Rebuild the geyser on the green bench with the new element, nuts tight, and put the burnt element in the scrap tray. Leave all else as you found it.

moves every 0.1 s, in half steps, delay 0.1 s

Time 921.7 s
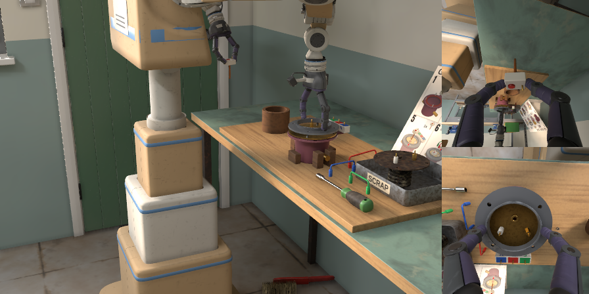C520 R565611619501600500463500593095t500440646i500553646e555512575 L506590752529588462580500560031t500524646i500477646e435518798

hold
R497498499
R496496500500498500500
R494496501
R494496501500498500500
R495498498
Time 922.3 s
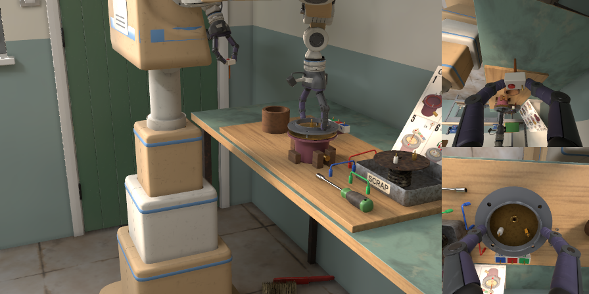C520 R564610620501600500462500593095t500440646i500553646e555512575 L505590752529588462580500560031t500524646i500477646e435518798

R497500497
R497504499
R497506499
R497506499
R497506499
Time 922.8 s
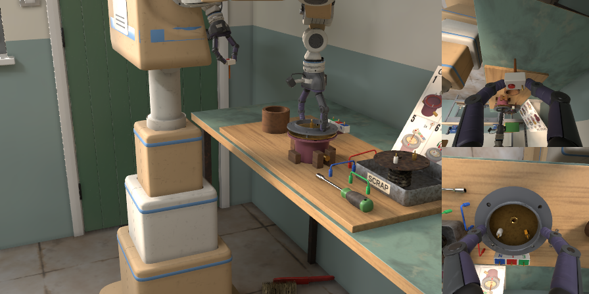C520 R564612619501600500462501592095t500440646i500553646e555513575 L505590752529588462580500560031t500524646i500477646e435518798

R497504499
R497504499
R497504499t500520501i500474499
R498502496t500515500i500482499
Ri500481498
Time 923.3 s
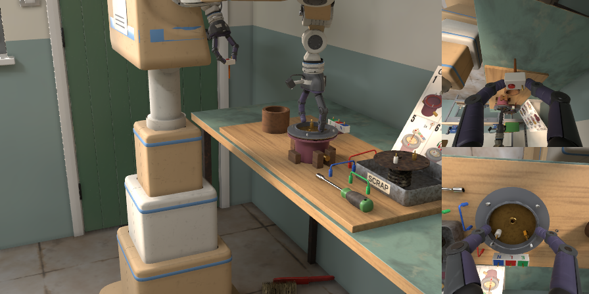C520 R564612620501600500462500592078t500448646i500543646e555513575 L505590752529588462580500560031t500524646i500477646e435518798

Rt500517499i500480498
Rt500518499i500478497
hold
hold
R498498496t500517499i500479497
R498492496t500509500i500491500
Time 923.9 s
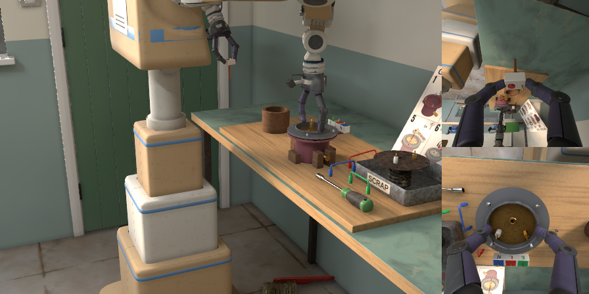C520 R564612620500600500462500592077t500449646i500544646e555513575 L505590752529588462580500560031t500524646i500477646e435518798

R498480496t500495500i500509501
R498468496t500491500i500514500
R497462499i500515499
R497462499i500509499
R499474498t500499500
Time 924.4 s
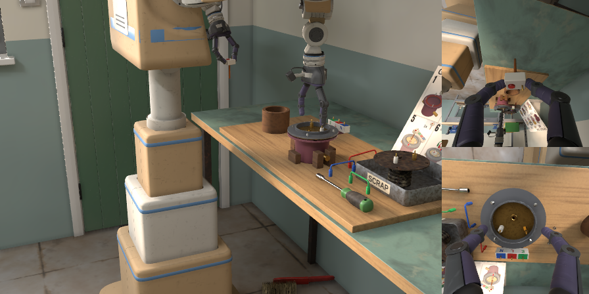C520 R564606620501600500462500592098t500442646i500557647e554510574 L505590752529588462580500560031t500524646i500477646e435518798

hold
hold
R497498499
hold
Rt500498500i500502500
Rt500492501i500507501
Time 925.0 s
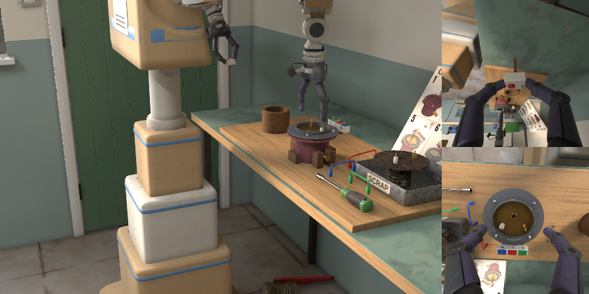C520 R564604620501600500462501592100t500441646i500558647e554509574 L505590752529588462580500560031t500524646i500477646e435518798

Rt500488500i500512500
Rt500488500i500513500
Rt500492499
hold
hold
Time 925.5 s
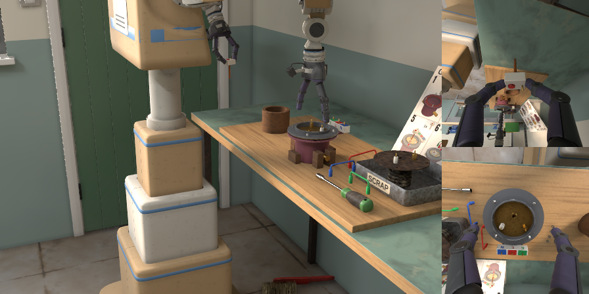C520 R564604620501600500462501592126t500426646i500574647e554509574 L505590752529588462580500560031t500524646i500477646e435518798

hold
R499500518t500505500i500494500
R500502535t500513500i500488500
R502504548i500489500
R503504549t500510499i500490499
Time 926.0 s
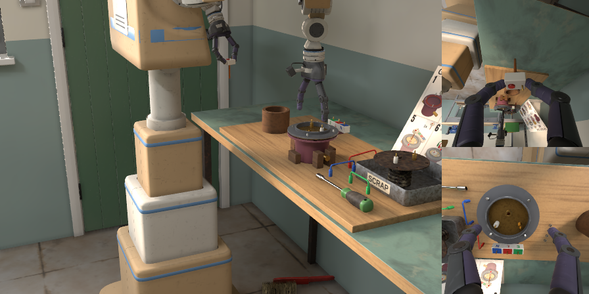C520 R564605624500600500462501592114t500435646i500565647e555509577 L505590752529588462580500560031t500524646i500477646e435518798

R502504548t500506500i500490500
R502504548t500505500i500489500
R502504548t500505500i500488500
R503504549t500506500i500489499
R504504547500502500500t500507500i500489495
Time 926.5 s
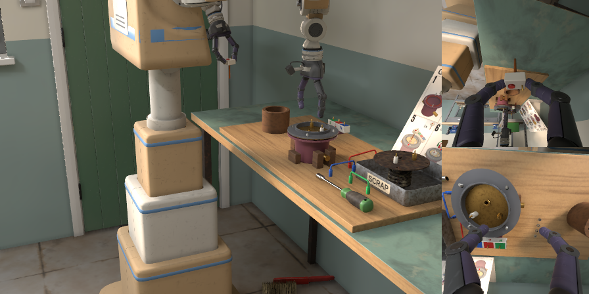C520 R565606637500600499462501592087t500445646i500549647e557511590 L505590752529588462580500560031t500524646i500477646e435518798

R504504547t500508500i500495498e501500555
R504504547t500508499i500497496
R504504547502500499500t500508496i500499498
R501506546t500498500i500495498
R501506546t500504501i500487493
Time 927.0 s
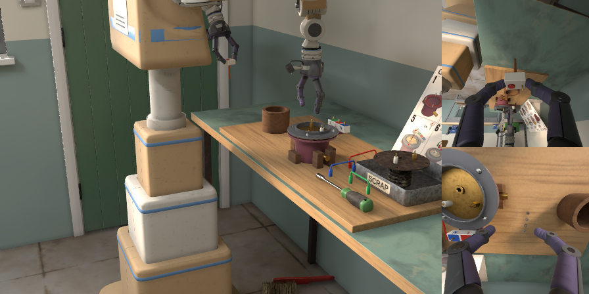C520 R566608650500600499463501593066t500457644i500540642e557512603 L505590752529588462580500560031t500524646i500477646e435518798

R502514543t500504497i500490489
R501524537t500512489i500491490
R500534524t500510485i500494494
R499542512t500509489i500493498
R499546503t500505495
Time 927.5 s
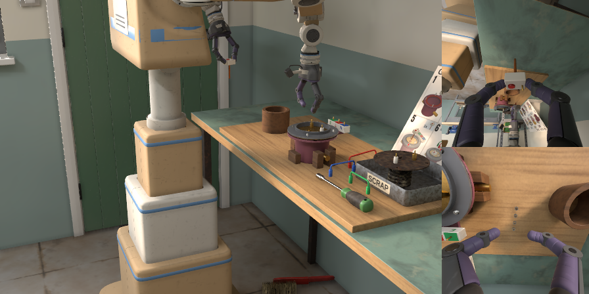C520 R567614660500600499463500593042t500468633i500526631e555517614 L505590752529588462580500560031t500524646i500477646e435518798

R499546498t500504499i500495500
R499548498t500505500i500495500
R499546498t500506500i500495500
R498546496t500506500
R498540496
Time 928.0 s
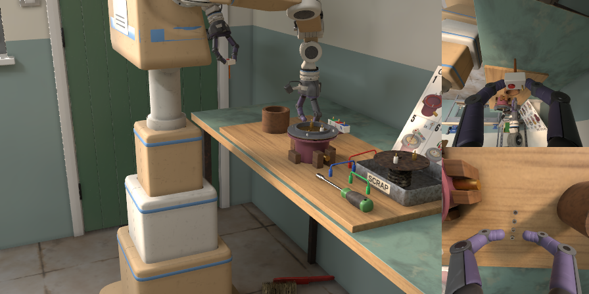C520 R567627660500600499463500593026t500476630i500518631e553526618 L505590752529588462580500560031t500524646i500477646e435518798

R498524496t500503500
Rt500503499
Rt500504499
Rt500501499i500496499
Rt500503498i500492496
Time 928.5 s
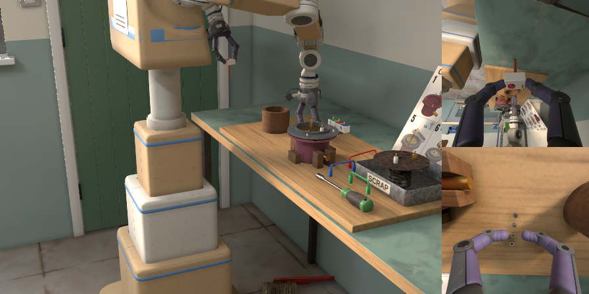C520 R567632660500600500463500593019t500481630i500517630e552530619 L505590752529588462580500560031t500524646i500477646e435518798

R498498496t500501500i500498499
Rt500501501i500503501
R498498495
R498498495
hold
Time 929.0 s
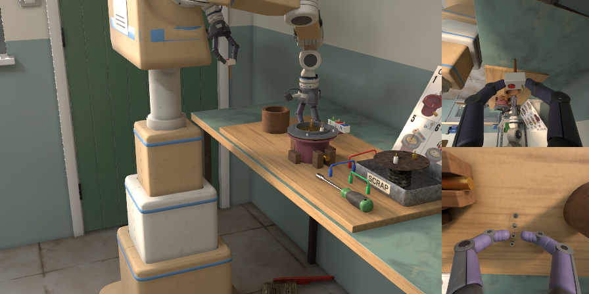C520 R567632660500600500463500593016t500483630i500516630e552530619 L505590752529588462580500560031t500524646i500477646e435518798

hold
R501512497500502500500
R501526497
R499530498500502500500
R499522498
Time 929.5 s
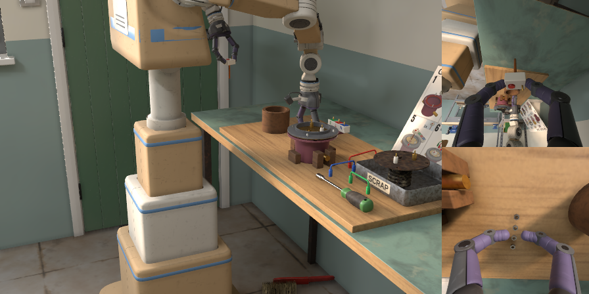C520 R568636660500600499464501593017t500483630i500517630e551532619 L505590752529588462580500560031t500524646i500477646e435518798

R498514496502502499500
R498510496
R498506496
hold
hold
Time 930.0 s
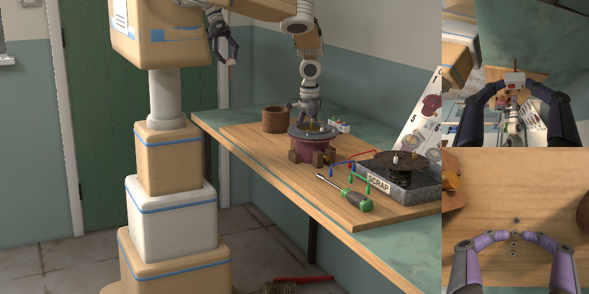C520 R568640660500600500465500593017t500483630i500517630e550535620 L505590752529588462580500560031t500524646i500477646e435518798

Rt500505500i500495500
hold
Rt500505500
Rt500503500i500495500
Rt500503500i500495500
Rt500503500
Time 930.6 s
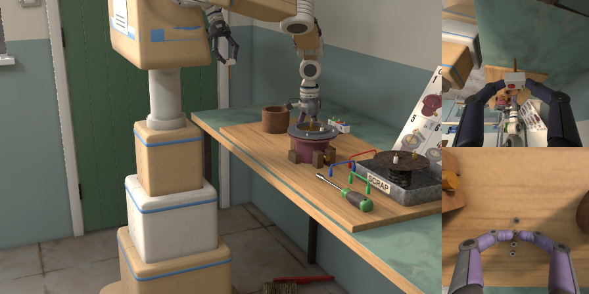C520 R568640660500600500465500594006t500488630i500512630e550535620 L505590752529588462580500560031t500524646i500477646e435518798

Rt500499500i500499500
Rt500501498i500496497
Rt500503497i500493496
Rt500505497i500493496
hold
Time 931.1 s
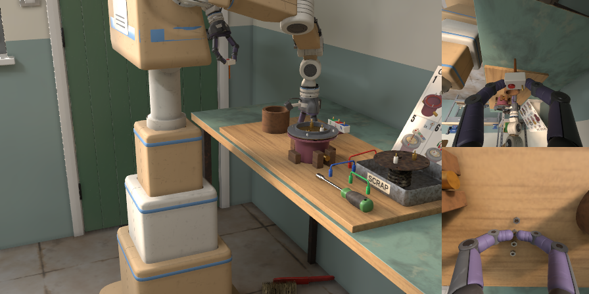C520 R568640660500600500465500594004t500488630i500509630e550535620 L505590752529588462580500560031t500524646i500477646e435518798

Ri500492496
hold
hold
R497490497
R497482497
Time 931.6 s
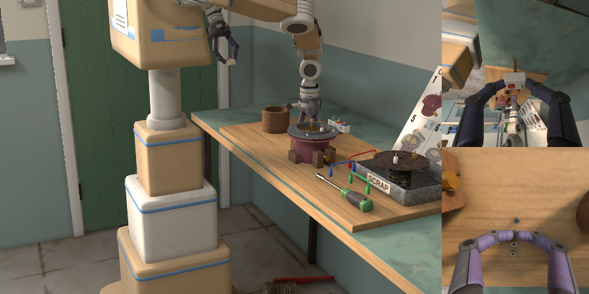C520 R568640660500600500465500594004t500489630i500509631e550535620 L505590752529588462580500560031t500524646i500477646e435518798

R499470498
R501456497e510466498
R498434496
R498412496
R498404495
